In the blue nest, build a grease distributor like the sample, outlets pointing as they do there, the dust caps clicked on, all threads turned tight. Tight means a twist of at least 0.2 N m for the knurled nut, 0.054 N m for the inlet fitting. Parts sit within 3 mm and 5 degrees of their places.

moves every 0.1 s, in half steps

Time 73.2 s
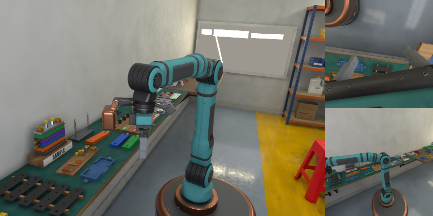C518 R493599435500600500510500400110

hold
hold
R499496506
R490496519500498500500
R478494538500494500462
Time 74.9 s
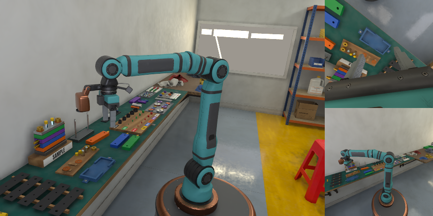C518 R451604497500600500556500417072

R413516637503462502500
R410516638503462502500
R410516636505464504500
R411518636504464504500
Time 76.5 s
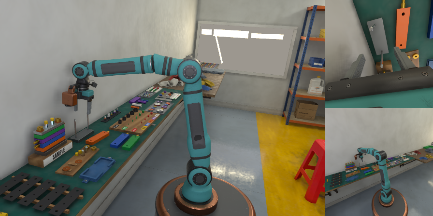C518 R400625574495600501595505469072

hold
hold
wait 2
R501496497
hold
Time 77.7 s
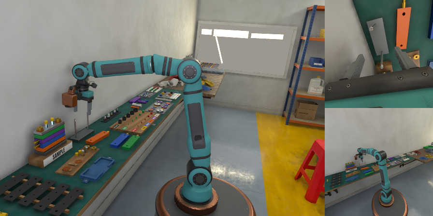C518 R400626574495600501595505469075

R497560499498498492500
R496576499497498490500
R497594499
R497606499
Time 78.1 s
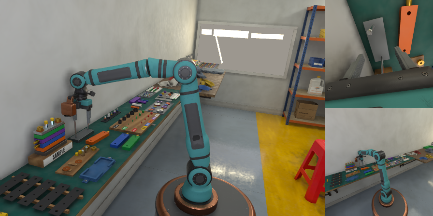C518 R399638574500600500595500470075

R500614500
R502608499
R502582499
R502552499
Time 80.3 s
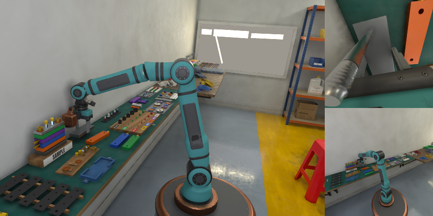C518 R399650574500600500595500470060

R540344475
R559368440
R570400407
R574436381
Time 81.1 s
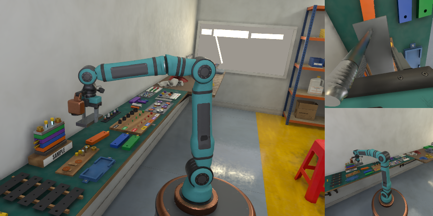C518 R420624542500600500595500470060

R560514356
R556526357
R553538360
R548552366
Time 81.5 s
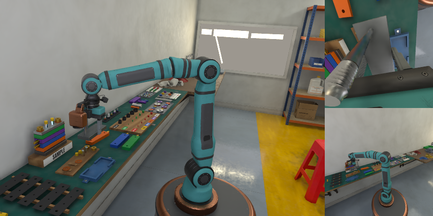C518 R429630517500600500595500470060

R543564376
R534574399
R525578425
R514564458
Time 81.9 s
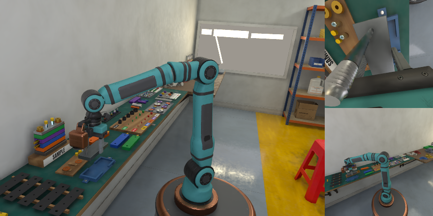C518 R435643498500600500595500470060

R509546481500500500500
R503522495
R502506499
hold
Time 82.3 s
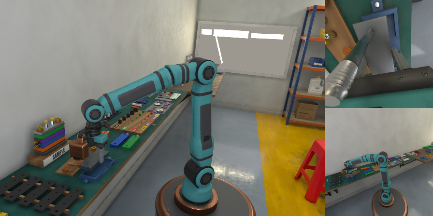C518 R436651496500600500595500470060

hold
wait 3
R502488506
hold
hold
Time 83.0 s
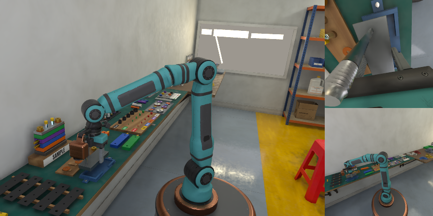C518 R436651496500600500595500470060

hold
hold
R510496499
R518502497
R525508492
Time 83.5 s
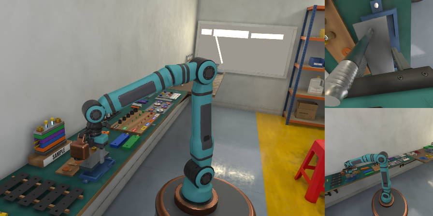C518 R437651496500600500595500470060

R527512492
R522514495
R512516498
R504516501
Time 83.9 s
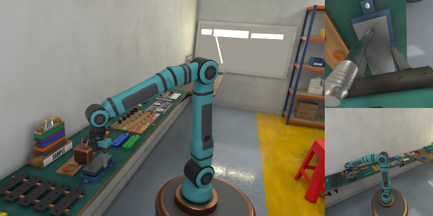C518 R441656494500600500595500470060

R503514501
hold
R503496501
hold
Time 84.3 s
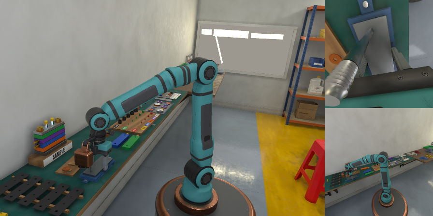C518 R441659494500600500595500470060

hold
R501498502500500500515
hold
hold
hold
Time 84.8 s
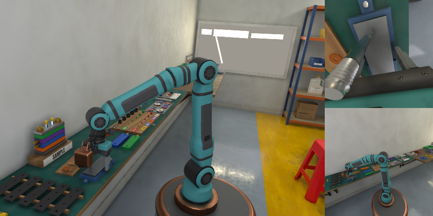C518 R441659494500600500595500470075

hold
hold
R503478501
R501454497
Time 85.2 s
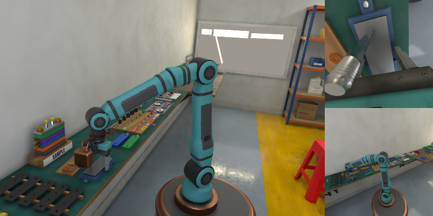C518 R441657494500600500595500470075

R495424476
R488412449
R477422407
R470444375500500500481
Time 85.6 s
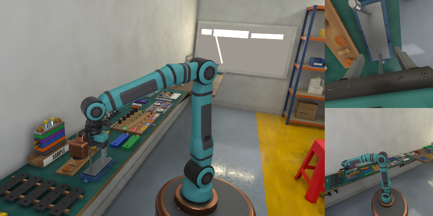C518 R438644484500600500595500470075

R464470352
R464488344
R464498344
R465508347
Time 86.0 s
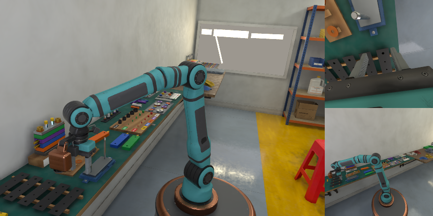C518 R432642457500600501595500470056

R468518363
R473528387
R484534428
R493536464
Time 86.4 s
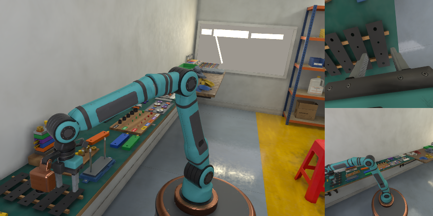C518 R427647438500600501595500470056

R499524490
hold
hold
hold
R503510501
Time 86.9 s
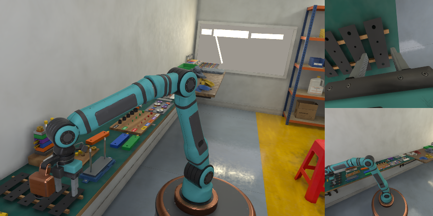C518 R427649438500600500595500470056

R503524501
R503536501
R503540501
R501534502
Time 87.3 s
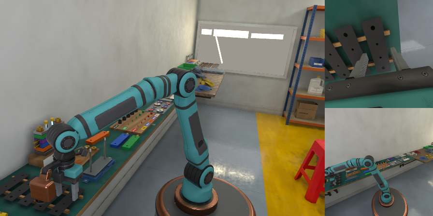C518 R427655438500600500595500470056

R501524502
hold
R503502503
hold
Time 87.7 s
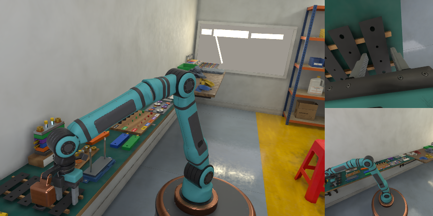C518 R427658438500600500595500470056

R503496501500500500483
hold
hold
hold
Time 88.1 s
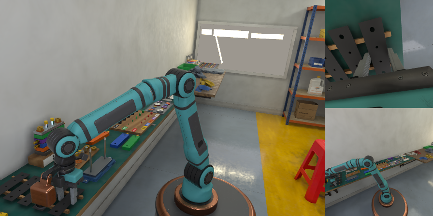C518 R427658438500600500595500470043

R501498504500500500495
hold
hold
R503478501
R503454501
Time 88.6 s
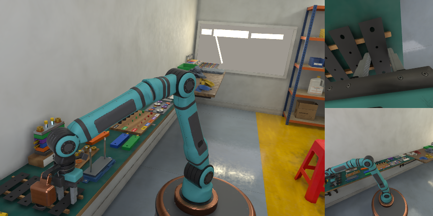C518 R427657438500600500595500470043

R504414507
R506386519
R511368543
R517370568
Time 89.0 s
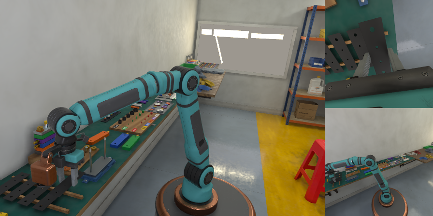C518 R428638442500600500595500470043

R526388599
R531410620
R536434637500500500500
R538454643
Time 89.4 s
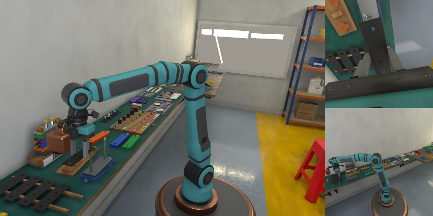C518 R433623462500600500595500470043

R539470647
R537484648
R533498634
R529510614
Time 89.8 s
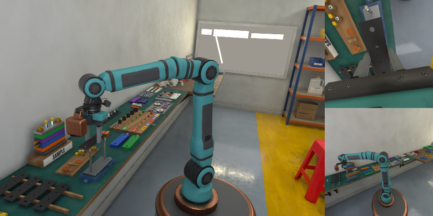C518 R439621484500600499595500470043

R520522578
R512526546
R507520521
hold
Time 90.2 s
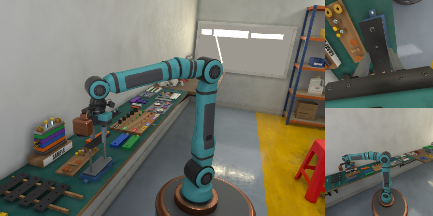C518 R441625495500600500595500470043

hold
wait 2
R499504498
R497510499
R497518499
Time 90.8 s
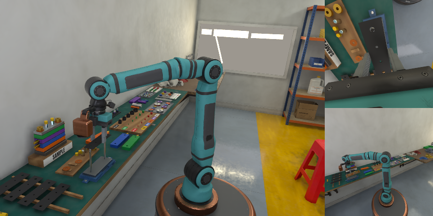C518 R441626495500600500595500470043

R500518500
R503514501
hold
hold
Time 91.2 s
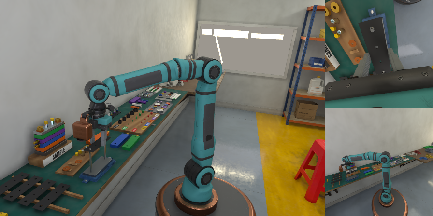C518 R441629494500600500595500470043

hold
R501508502
R501520502
R501520502
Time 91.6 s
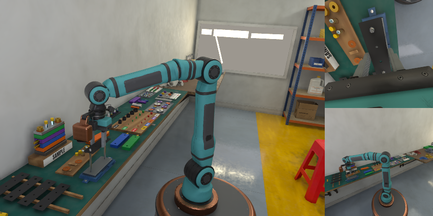C518 R441631494500600500595500470043

hold
R503506501
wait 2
R502498499
R502494499
R502498499
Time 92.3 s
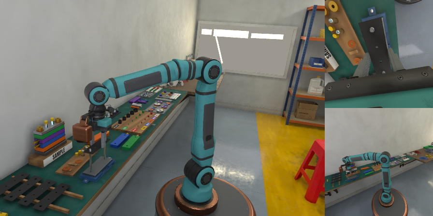C518 R441631494500600500595500470043

R503504501
R503508501
hold
hold
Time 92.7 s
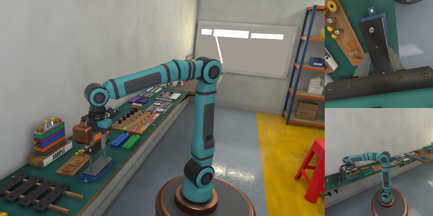C518 R441633494500600500595500470043

hold
R503518501
R501542502
R501570502
R501582502
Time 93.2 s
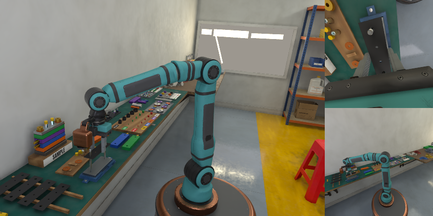C518 R441637494500600500595500470043

R503586501
R503580501
R503558501
R503536501
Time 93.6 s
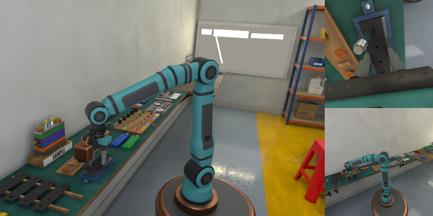C518 R441653494500600500595500470043

R503514501
hold
R501500502
hold
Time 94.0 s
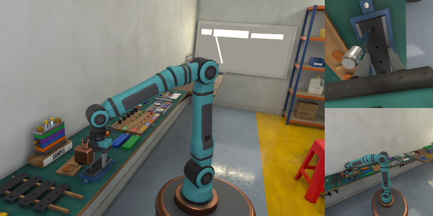C518 R441655494500600500595500470043

hold
R501500502500500500513
hold
hold
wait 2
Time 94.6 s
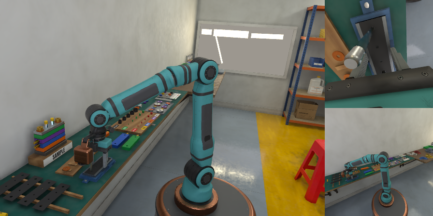C518 R441655494500600500595500470056

hold
R503478501
R504454499
R511412495500502500500
R520380492500504500500
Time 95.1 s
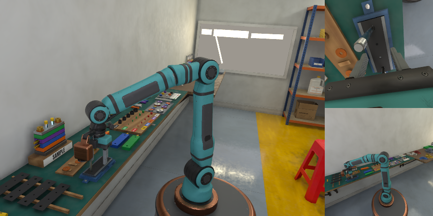C518 R441649494500600500595500470056

R528360510
R527364539500504500500
R510398587500506500500
R491436625500508500500
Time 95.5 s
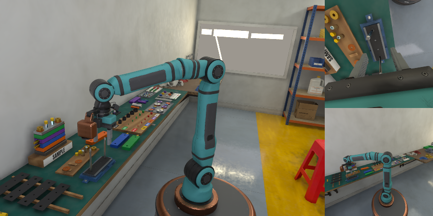C518 R445627499500600500595500467056

R471474650500508500500
R461498658500506500500
R454514658500506500500
R450524656502506499500
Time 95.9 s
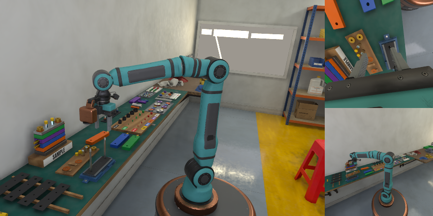C518 R440624522500600499593500464056

R446532652503506501500
R444542650503506501500
R443552645503508501500
R446562638503508501500
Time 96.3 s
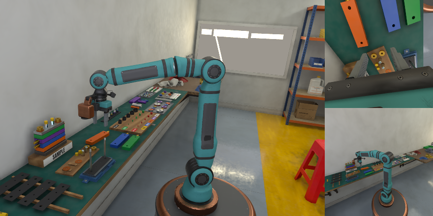C518 R430631551500600499592500460056

R453570617
R463576592
R477570555
R489556527
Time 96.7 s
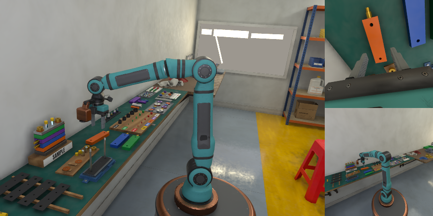C518 R422643568500600500591500457056

R496532506
R500514500
R502502499500500500500
hold
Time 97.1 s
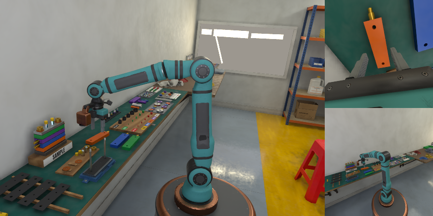C518 R422648569500600500591500458056

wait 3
R501498497
hold
hold
R502498499
hold
hold
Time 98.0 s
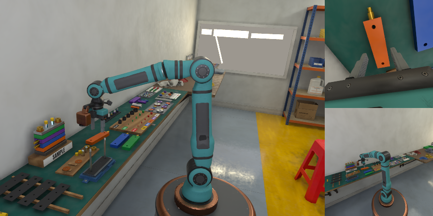C518 R422648569500600500591500458056

R502514499
R502532499
R502552499
R502558499
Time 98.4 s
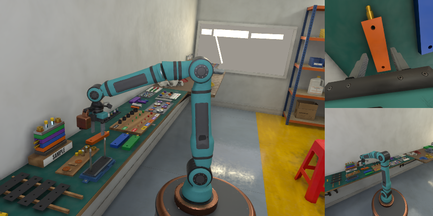C518 R422652569500600500591500458056

R503550501
R503536501
hold
R502506499
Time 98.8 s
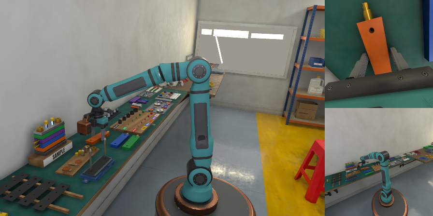C518 R422660569500600500591500458056

hold
R502498499500500500460
R502496499500500500460
R502496499500500500460
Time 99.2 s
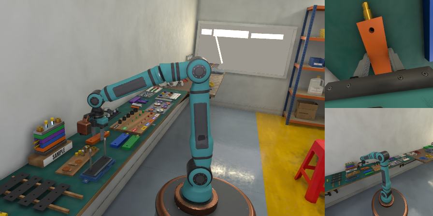C518 R422660569500600500591500458044

R502496499500500500490
R502496499500500500490
R502496499500500500490
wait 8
R503476501
R502454499
R505418487
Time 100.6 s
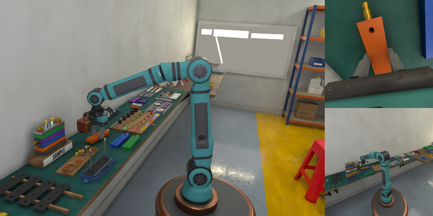C518 R422656569500600500591500458044

R510394469500498500500
R519386436500496500500
R526392409500494500500
R532412382500492500500
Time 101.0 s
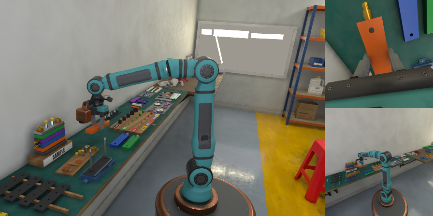C518 R425638557500600500592500460044

R536428370500492500500
R538442362498492501500
R539452358498492501500
R539460357498492501500
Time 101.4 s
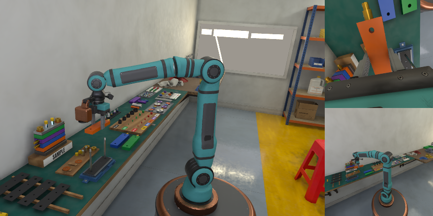C518 R431628533500600500593500464044

R540466354500492500500
R542470354500492500500
R540476358497490499500
R536482371
